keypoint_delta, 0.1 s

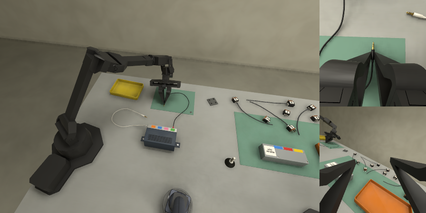R 680 456 147, -30 3 95, 90 -33 29, 66. L 25 639 537, -2 86 -50, -98 8 18, 6. Camera 659, 0 79 62, 100 0 0

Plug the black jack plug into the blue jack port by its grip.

R500500500 L498488472505499498494500500
